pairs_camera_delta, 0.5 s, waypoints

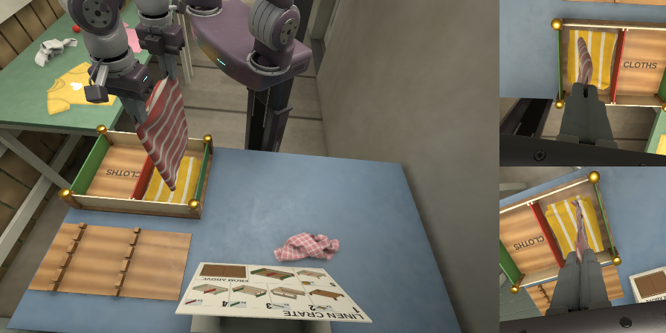R -215 -252 626, -7 55 83, 98 20 -6, 5. L -248 -113 521, -7 55 83, -98 -21 6, 3. Base. Camera 1644, 6 -55 -83

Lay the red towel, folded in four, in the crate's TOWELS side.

R: position x=+5 y=+0 z=-1 rotation rx=+0.1 ry=-0.2 rz=+0.2 grip=-5 | L: position x=+5 y=+0 z=-1 rotation rx=+0.0 ry=-0.1 rz=+0.2 grip=-3 | base forward=+8 left=-7 turn_left=-0.2
